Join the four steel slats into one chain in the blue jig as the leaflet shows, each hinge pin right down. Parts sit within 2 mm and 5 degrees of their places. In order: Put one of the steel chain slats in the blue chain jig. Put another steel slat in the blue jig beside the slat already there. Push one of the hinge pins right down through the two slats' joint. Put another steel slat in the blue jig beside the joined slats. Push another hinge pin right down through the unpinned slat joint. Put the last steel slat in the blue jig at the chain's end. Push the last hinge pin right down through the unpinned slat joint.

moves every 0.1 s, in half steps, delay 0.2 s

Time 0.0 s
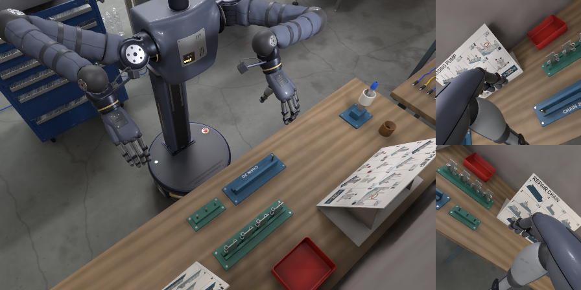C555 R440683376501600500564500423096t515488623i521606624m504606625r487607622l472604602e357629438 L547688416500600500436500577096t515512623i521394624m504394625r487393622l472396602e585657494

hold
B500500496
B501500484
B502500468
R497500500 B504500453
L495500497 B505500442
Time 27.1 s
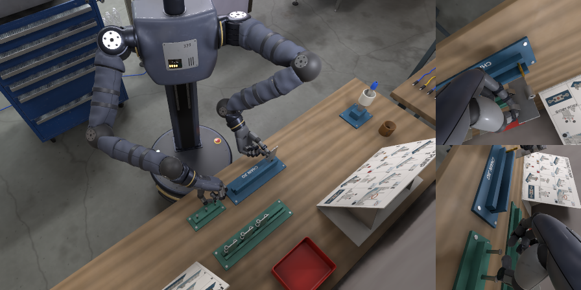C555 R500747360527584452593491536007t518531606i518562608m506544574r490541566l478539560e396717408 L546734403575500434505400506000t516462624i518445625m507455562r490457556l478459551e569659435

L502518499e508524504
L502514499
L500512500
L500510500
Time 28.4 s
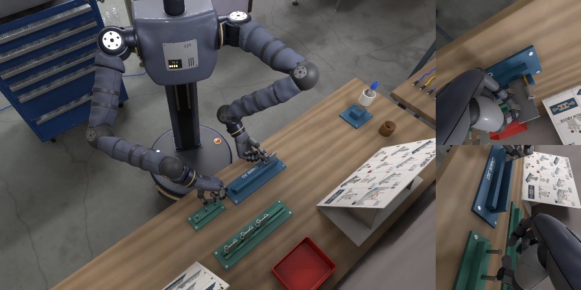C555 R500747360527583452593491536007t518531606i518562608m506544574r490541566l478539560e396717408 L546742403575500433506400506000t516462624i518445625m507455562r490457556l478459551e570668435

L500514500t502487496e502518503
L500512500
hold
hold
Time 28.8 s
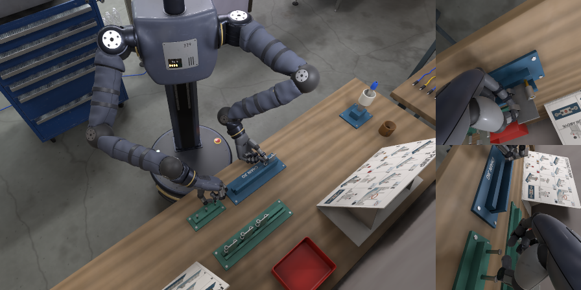C555 R500747360527583452593491536007t518531606i518562608m506544574r490541566l478539560e396716409 L546745403575501434507400506000t515462624i518445625m507455562r490457556l478459551e572673437

hold
Lt504481493i502519492
L502502499t503485495i501515494
Lt501495498i500505498
Lt500501500i500499500
Lt501502500i501497500
Lt500503500i500496500
Lt500504500i500496500
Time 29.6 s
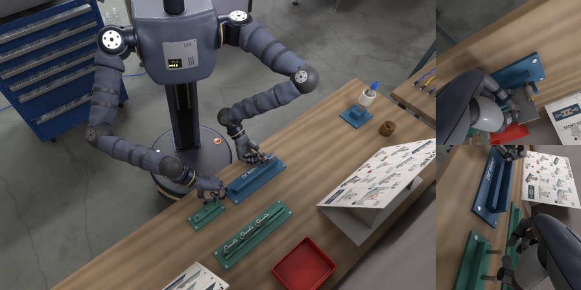C555 R500747360527583452593491536007t518531606i518562608m506544574r490541566l478539560e396716409 L546746403575501433507400506000t515463624i517444625m507455562r490457556l478459551e572674437

Lt500505500i499495500m500501505r500502504l500500503
Lt500506500m500501506l500501503
Lt499506500i498497500m500500506r500502507l501502506
Li498497501m500500503r500500504
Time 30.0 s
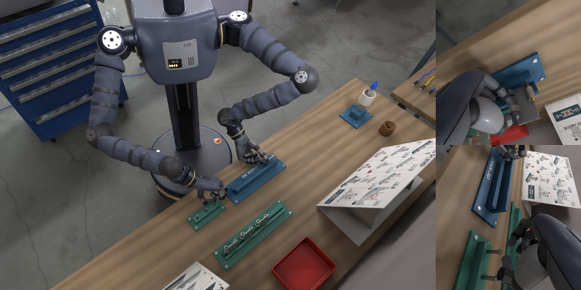C555 R500747360527583452593491536007t518531606i518562608m506544574r490541566l478539560e396716409 L546747403575502433507400506004t516467624i517440625m507455563r490457556l478459552e572674437

L498500501i498497501m500500502r500500504l500500503
L490500510t500497500i499500500m500501505r500501503l500500503
L479494519t500498500i500499500m500501504r500501503l500500502
L476470521
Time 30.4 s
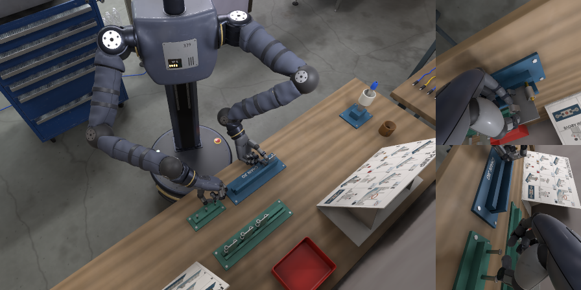C555 R500747360527583452593491536007t518531606i518562608m506544574r490541566l478539560e396716409 L546746403575502434507400506010t515472624i515437625m507456569r490459563l478460557e572674437

L478444517m500500502
L487426510
L495420506
L498428504
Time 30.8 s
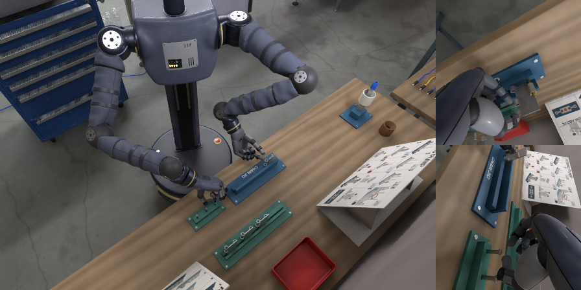C555 R500747360527583452593491536007t518531606i518562608m506544574r490541566l478539560e396716409 L542740407575502433507400505008t515470624i515437625m507457573r490460566l478460559e571672436

L498446501e506462508
L500470500e500476503
hold
hold
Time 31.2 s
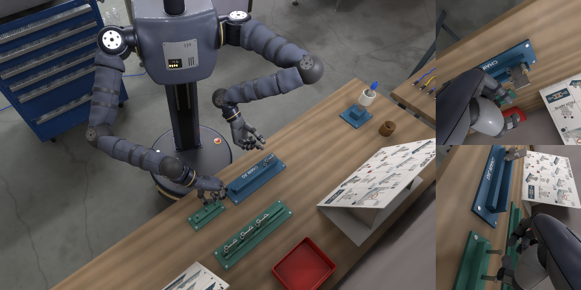C555 R500747360527583452593491536007t518531606i518562608m506544574r490541566l478539560e396717409 L541726408574502433508400505008t515470624i515436625m507457574r490460566l478460559e573663438

L500502500
hold
Lt500505502i500494502m499500504
Lt500517503i501484502m499498519
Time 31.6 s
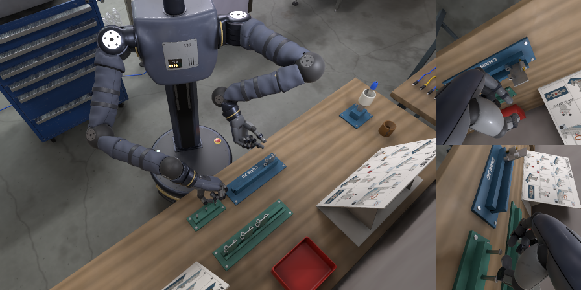C555 R500747360527583452593491536007t518531606i518562608m506544574r490541566l478539560e396716409 L541724408575502433507400506008t515470624i515436625m507457574r490460566l478460559e573662438

Lt500531501i503473501m497472543
Lt500535498i505469499m499448546
Lt500527496i506473496m501441529
Li506485497m502466509
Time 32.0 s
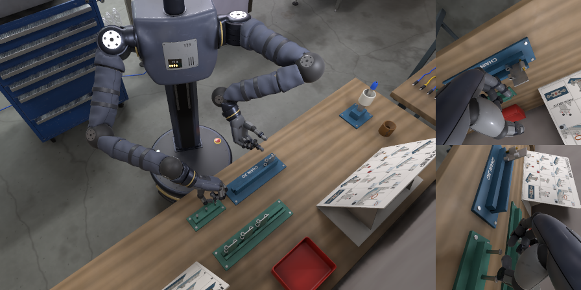C555 R500747360527583452593491536007t518531606i518562608m506544574r490541566l478539560e396716409 L541724408575502434507400506046t515491627i517415628m504446607r490460566l478460559e573662438

Lm502482499
Li502496499
hold
Lm500498500
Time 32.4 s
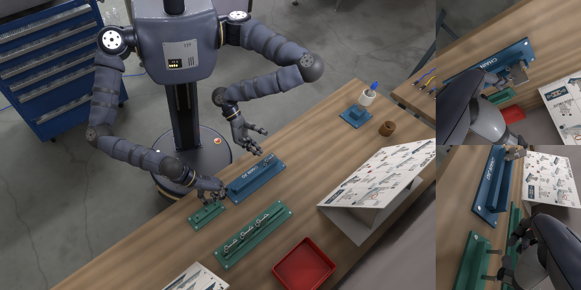C555 R500747360527583452593491536007t518531606i518562608m506544574r490541566l478539560e396716409 L541724408575502434507400506096t515512623i524396625m506397625r490460566l478460559e573662438

hold
L500498497497498502500t500488501i500506501m500508500
L499498493493492508500t500483501i500511501m500513500
L500496487490486513500t500484501i500513500m500513500
L500496480485480517500t500487500i500511500m500513500
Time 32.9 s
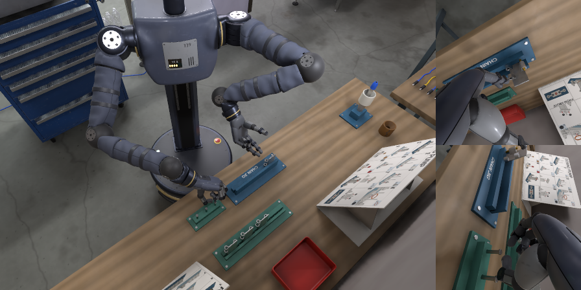C555 R500747360527583452593491536007t518531606i518562608m506544574r490541566l478539560e396716409 L541724407575502434508401506096t515510623i524396625m506395625r490460566l478460559e573662438

L498494478482476522500t500486500i500512500m500512500
L497494477480474523500t500486500i500513500m500512500
L499494476480474523500t500488500i500512500m500512500
L499494476482476522500t500490500i500512500m500512500
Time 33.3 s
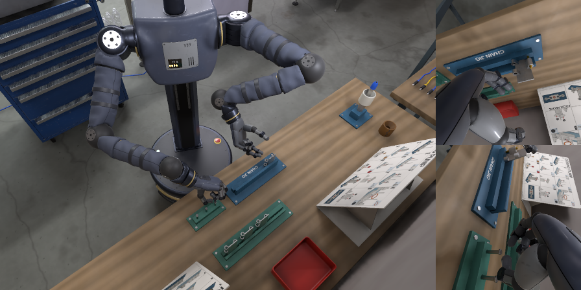C555 R500747360527583452593491536007t518531606i518562608m506544574r490541566l478539560e396716409 L541724404583505445518403518063t515490624i524412625m506413625r490460566l478460559e574664439

L497494477482476522500t500492500i500512500m500512500
L497494477482474522500t500492500i500512500m500512500
L497496477482474522500t501500500i500503500m500502500
L497496474480476523500t501494498i500503499m500503499r500500499l501500499
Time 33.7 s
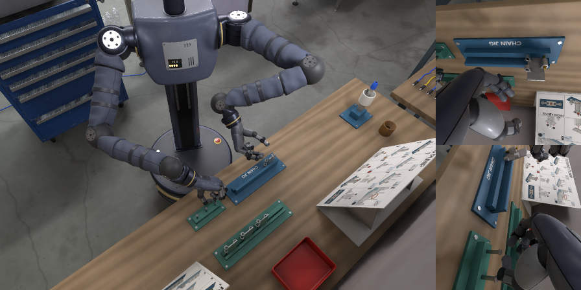C555 R500747360527583452593491536007t518531606i518562608m506544574r490541566l478539560e396716409 L541723399591514460529411536034t515476624i524428626m506427625r490460566l478460559e575666440

L497496474480476523500t500497500i500504500m500505500r500500501l501501500
L497496474480474520500t500497500m500504500
L496498472480474520500t499499501m500504500r500500501l500500501e498506497
L496498472482476522500t500498500e498506497
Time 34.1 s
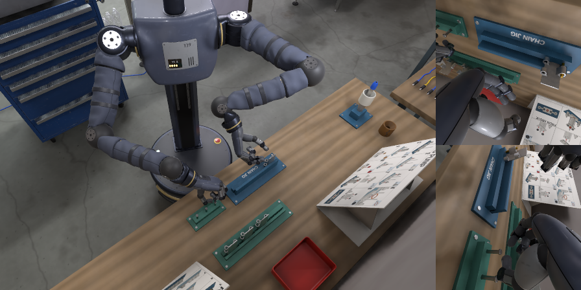C555 R500747360527583452593491536007t518531606i518562608m506544574r490541566l478539560e396716409 L540722395594525475535424554022t516471623i524434625m506434625r490460565l479461559e575668440

L498498471482476522500t501490497i499505498m500505498r500500497l500499498e499506498
L498500471482474522500t500499500i500501500m500500501r500500499l501500500
L496500472482474522500t500494498i500504499m500502499r500500499l500500499
L498500471482474522500t499504502i501498501m500498501r500500501l500500501
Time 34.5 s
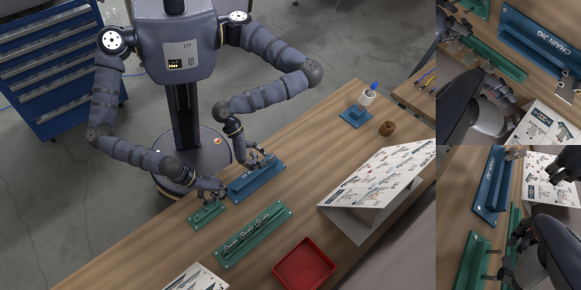C555 R500747359527583452593491536007t518531606i518562608m506544574r490541566l478539560e396717408 L540722389592538489534438571015t515468624i524438625m506438624r490460566l479461559e575670439

L497502470482474522500l500500501
L498504468482474522500
L498504468482474522500
L498502468482474522500
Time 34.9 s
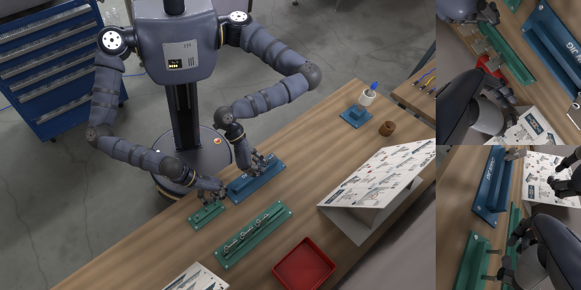C555 R500747360527583452593491536007t518531606i518562608m506544574r490541566l478539560e396717408 L539723384586550500528451583012t515466624i524440625m506439624r490460565l479461559e574673439

L498504468480474520500
L500504467480474520500
L500506467482474522500
L501506466482474522500
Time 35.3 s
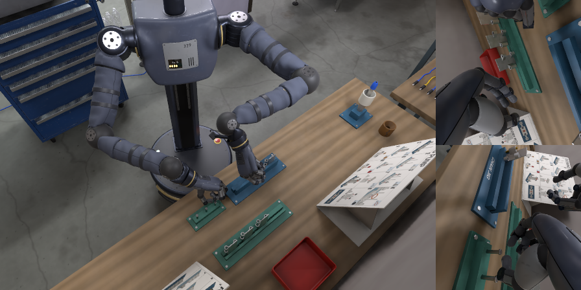C555 R500747360527583452593491536007t518531606i518562608m506544574r490541566l478539560e396717408 L538724376574566509516469594016t515469625i524438625m506438625r490460566l479461560e573676438

L501506466482474522500
L501506466482474522500e496508498
L503508465482474522500
L503506465482474522500
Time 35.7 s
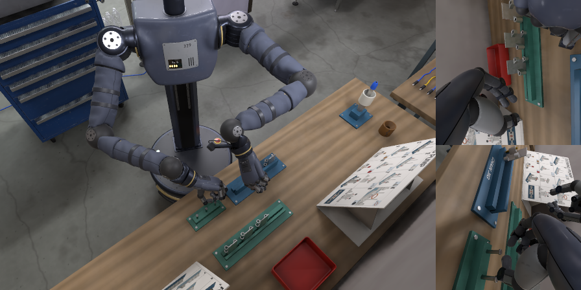C555 R500747360527583452593491536007t518531606i518562608m506544574r490541566l478539560e396717408 L537726369560579513500484599016t515469625i524438625m506438625r490460566l479461560e571680437

L503508465482474522500
L504508464483474521500
L506508462483474521500
L507508464482474522500
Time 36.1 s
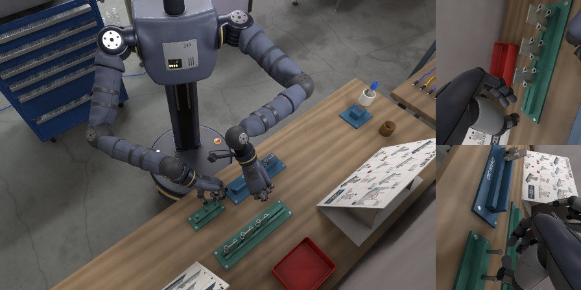C555 R500747360527583452593491536007t518531606i518562608m506544574r490541566l478539560e396716409 L537728361543589512482495598016t515469625i524438625m506438625r490460566l479461560e570682436

L507506464482472522500
L509508465483472521500
L510506464482474522500
L510508464482474522500
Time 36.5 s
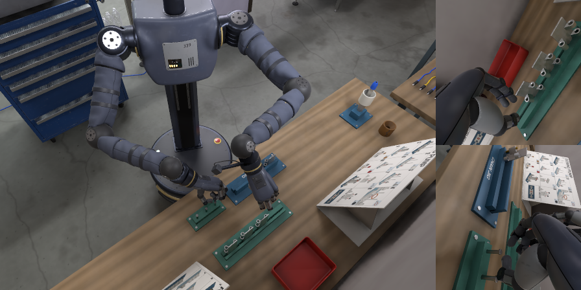C555 R500747360527583452593491536007t518531606i518562608m506544574r490541566l478539560e396716409 L538730353526596508463503593016t515469625i524438625m506438625r490460566l479461560e568686435

L510506467483474521500
L509504473488478517500
L508506481491484512500
L503510490e500498500
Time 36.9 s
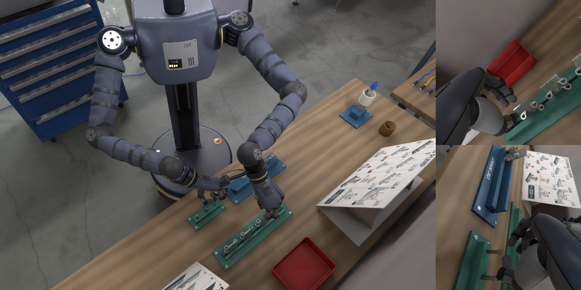C555 R500747360527583452593491536007t518531606i518562608m506544574r490541566l478539560e396716409 L539732345509600499444506583016t515469625i524438625m506438625r490460566l479461560e565689435

L499510498e501500502
L501504502e501502502
hold
hold
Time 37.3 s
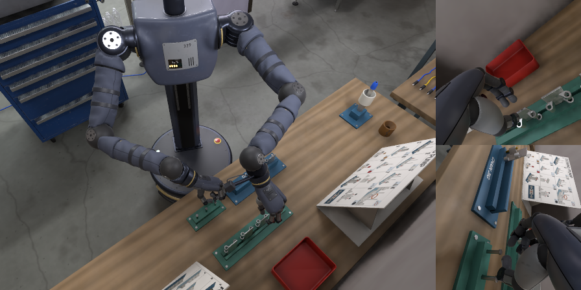C555 R500747360527584452593491536007t518531606i518562608m506544574r490541566l478539560e396717408 L540734342504600495438506578016t515469625i524438625m506438625r490460566l479461560e565690434

hold
R499510498500498500500 L500512500497500500500
R499520498 L500526500t500494500i500504500m500504500
R500522500 L498530501i500505500
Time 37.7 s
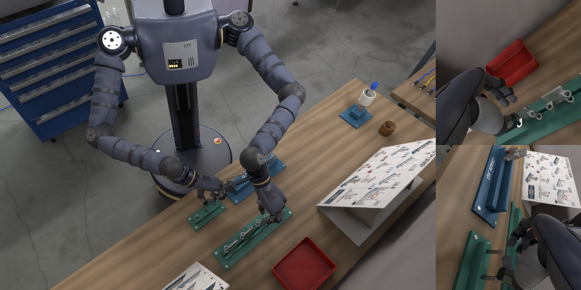C555 R500747360527583452593491536007t518531606i518562608m506544574r490541566l478539560e396717408 L540734342504600495438506578016t515469625i524438625m506438625r490460566l479461560e565690434

R501518502t500504500i500495500 L497522500500498500500t500494500i500506500m500505500
R501514502t500505500 L500516500t500494500i500506500m500505500
R500508500i501495500 L500508500t500494500i500506500m500505500
Ri501494500 Li499505500m500505500
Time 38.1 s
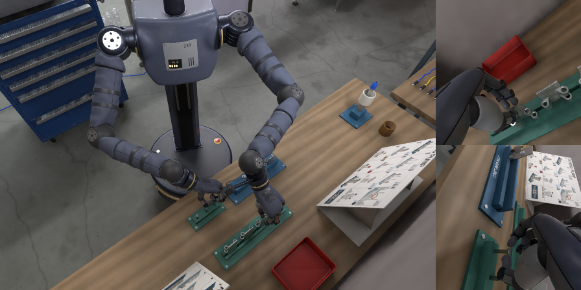C555 R500751359527583452592491537004t518533607i518560608m506544574r490541566l478539560e397718409 L540740342504600494438507578005t515463625i524444626m506442625r490460566l479461560e564693435

L500502500t500499499i499501499m500502500
Rt500498499i500499499 Lt501490496i498505498m500503498r500500499l500500499
Rt500501499i500497498m500500498r500500498l501501498 Lt502481492i498508496m499506496r500500497l500500497
R500500500m500500497r500500497 Lt503476490i497512495m499509495
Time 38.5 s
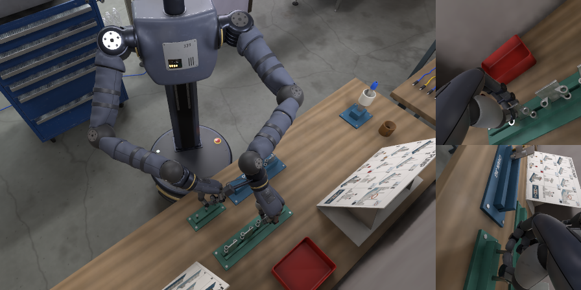C555 R500752359527583452592491537000t518535607i519554609m506544574r490541566l478539560e397718410 L540740342504600494438507578000t515461625i524446626m506446626r490460566l479461560e564693435

Rm500500497l501500497 Lr500500497l501500497
Rt500502499m500500497r500500497l500500498 L500496500r500500497l501499498
R500498500i500498499m500500497l500500498 L500480500l501499498
R500496500r500501498 L500458503r500500497l500499498
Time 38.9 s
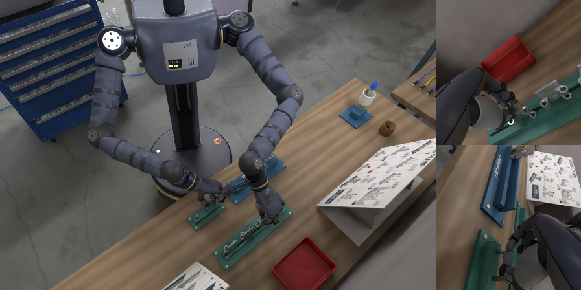C555 R500752359527583452592491537000t518536606i519554608m506544571r490540563l479539557e397718410 L540741342504600494438507578000t515459624i524446626m506446625r490460562l479461556e564693435

R500492500l500501499 L501442517
R498486501 L500438536r500499497l500500498e529474515
R498480501 L501460563e545484531
R500478500 L502484587r500499498l500499498e553498545
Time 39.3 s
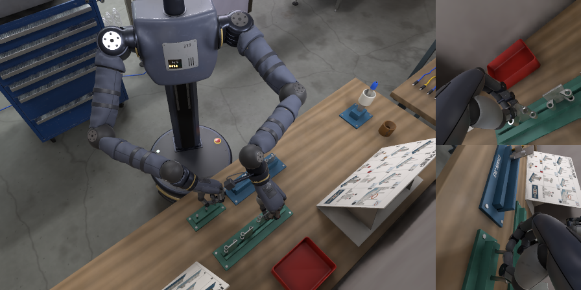C555 R500751359527583452592491537000t518536606i519554608m506544568r490541561l479540555e397718409 L540732345504600494438507578000t514459624i523446626m506446625r490460559l479459554e566691435

R500472500 L504500599e555508554
R501466502 L501500598503502500500e550506555
R498462501i500498499r500500499 L501502598t503479491r499499499l500499499e545504554
R498460501 L501502598e541506556
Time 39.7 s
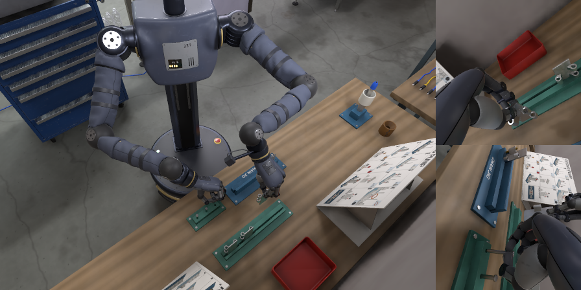C555 R500746359527583452592491537000t518536606i519553608m506544568r490541561l478540555e396716408 L541728363504600494438507578000t514459624i523446626m506446625r490459557l478459552e576689444

R500466500 L502502600e539502556
R500474500 L499504597r500498499e533500553
R500486500 L500502578e527498545
L500502558e519500534
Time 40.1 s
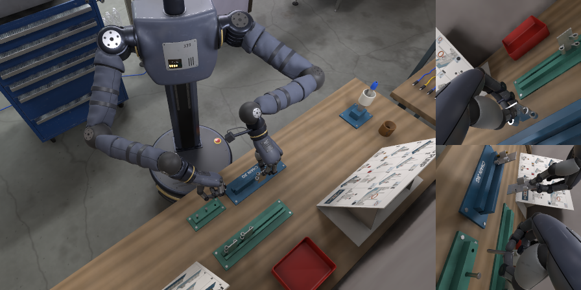C555 R500738359527583452592491537000t518536606i519553608m506544568r490541560l478540555e396713406 L541728384504600494438507578000t514459624i523447626m506446625r490458556l478458551e586690456

L499502531e511498517
hold
hold
hold
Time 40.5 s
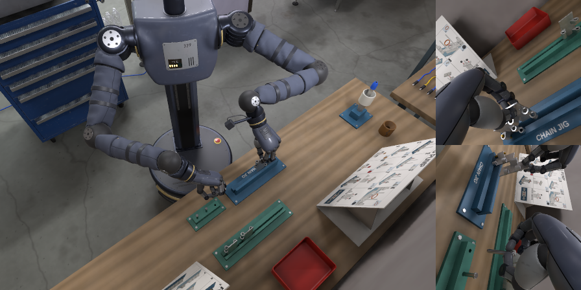C555 R500737359527584452592491537000t518536606i519553608m506544568r490541560l478540555e396713406 L541729395504600495438507578000t514459624i523447626m506446625r490457556l478458551e590690463

L500508500501496502500
L500520500501492502500
L502526499
L503526498500498500500
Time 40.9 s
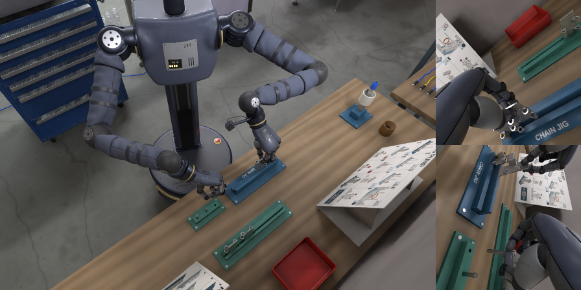C555 R500737359527583452592491537000t518536606i519553608m506544568r490541560l478540555e396713406 L541730394503600495437506577000t514459624i523447626m506446625r490457556l478458551e590690463

L503528500
L501530502
L500528503
L501526504
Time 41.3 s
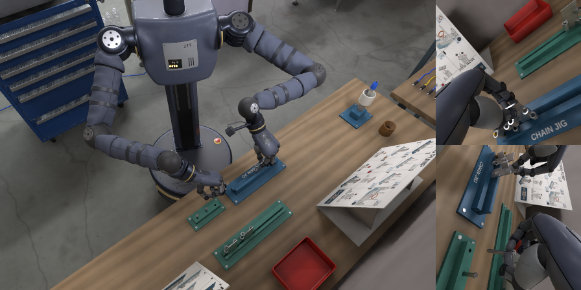C555 R500737359527583452592491537000t518536606i519553608m506544568r490541560l478540555e396713406 L542737394503600496435505576000t514459624i523447626m506446625r490457556l478458551e589693463

L506518508
L513504510
L515500513
L511500511
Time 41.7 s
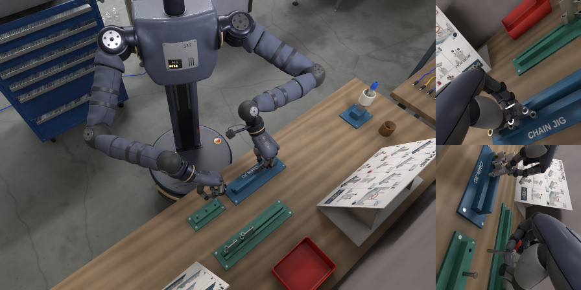C555 R500737359527584452592491537000t518536606i519553608m506544568r490541560l478540555e396713406 L542740395503600495435506576000t514459624i523447626m506446625r490457556l478458551e589695465

L508500507t502479492i498511496m499510495
hold
L501500502
hold
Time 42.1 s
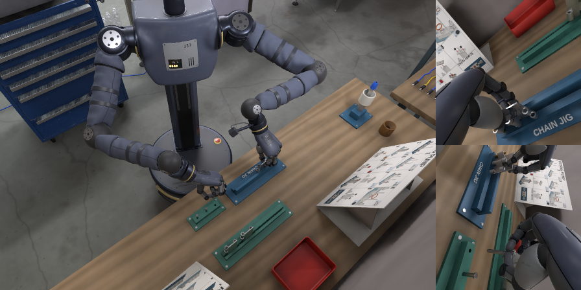C555 R500737359527584452592491537000t518536606i519553608m506544568r490541560l478540555e396713406 L545741397503600496435506576000t514459624i524447626m506446625r490457556l478458551e591694468

hold
R514494515498494497500 L500502500t502484494i498508497m500508496
R530490532494486492500 Lt501494498i499503499m500503499
R549484550491476489500 L500500500t500501500i500499500m500499500
R561482562489472489500 L501494502t500502500i500498500m500498500
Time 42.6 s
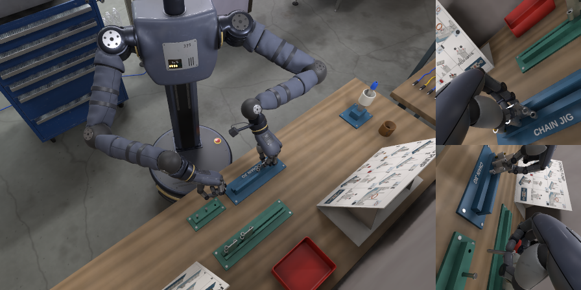C555 R501737360529583452592491539000t518536606i519553608m506544568r490541560l478540555e397713406 L545741397503600496435506576000t514459625i524447626m505446625r490457556l478458551e591694468

R564480566489470489500 L506472501500500503500t500503500i500497500m500496500
R566480568489470489500 L514450502499500506500t500504500i500496500m500496500
R569480568490472487500 L541458506498502517500t500508500i500492500m500493500r500502504l501502503
R571484569491476489500 L570480511495504529500t501506500i500494500m500496500r500501503l500501503e541452598
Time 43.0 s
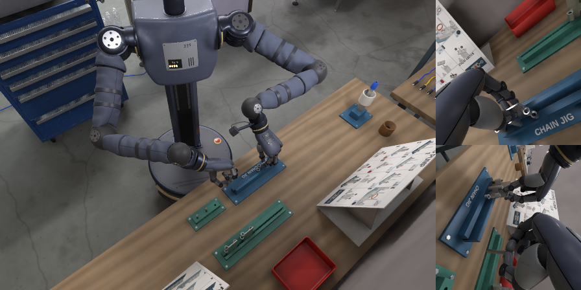C555 R513733372544576453582488556000t518536606i519553608m506544568r490541560l478540555e402715407 L545738397503600496435505576003t514462625i524445626m506443625r490457556l478458551e592693469

R576490568494482492500 L588498515494504535500r500502507l500501504
R579494565494486495500 L592502517493504536500m501500500r500500504l500501502
R579498562 L589506514494506538500i499500499r500501503l501503504
R574502559499498498500 L588506512494506535500r500500502l501502503
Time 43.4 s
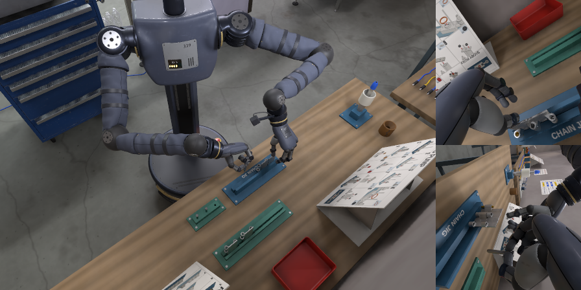C555 R529729387558569457569486571000t518536606i519553608m506544568r490541560l478540555e412717407 L557733399485599494437495578016t515469625i524438626m506438625r490458560l478459554e599684486

R562504550 L588506512494504535500r500500502l501501504
R547502537t500501500i501497498 L585506512494504535500r500500502l500500502
R523500520 L571504510495504529500r500500502
R506500505 L552502508496502521500
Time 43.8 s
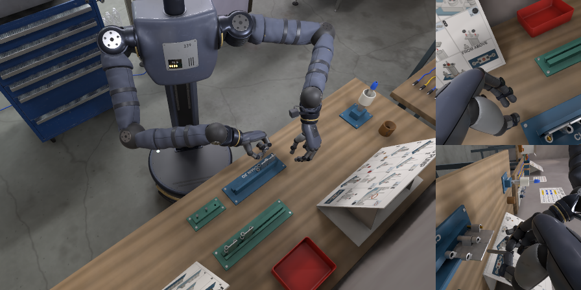C555 R545729399560568458567487573000t518536606i519553608m506544568r490541560l478540555e426717410 L575734402459591491443482580016t515469625i523438625m507438625r490459564l479462558e601677504

L524502504496502511500r500501501l500499500
R497500500 L506500501
L498500501500500500500
hold
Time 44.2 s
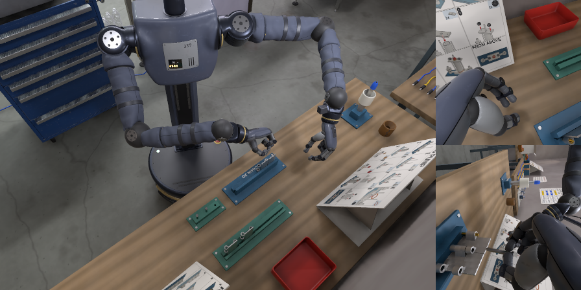C555 R549730402560568458567487573000t518536606i520553607m506544568r490541560l478540555e429717411 L587734403444582489448476582016t515469625i523438625m507438625r490459566l478461559e601675508

R500500500499500498500
R498502501494500495500
R498502501485500491500
R498502501481500489500
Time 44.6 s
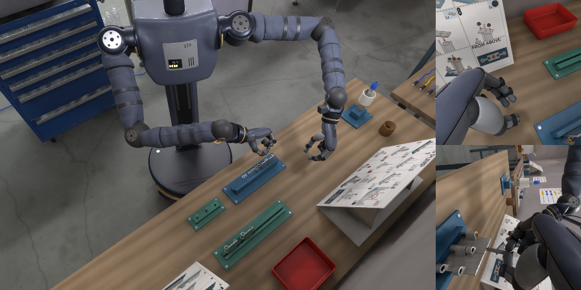C555 R549730402560568458567486573000t518536606i520553607m506544568r490541560l478540555e429718411 L587734403444582489448476582016t515469625i523438625m507438625r490460566l478461559e601675508

R500504503483500488500
R500504503489500493500
hold
hold
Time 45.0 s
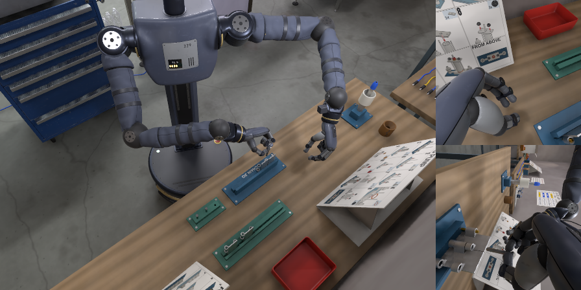C555 R549730402565558450566490575000t518536606i520553607m506544568r490541560l478540555e426721412 L587734403444582489448476582016t515469625i523438625m507438625r490460566l478461559e601675508

hold
R502512499
R505522496
R504526499500500497500
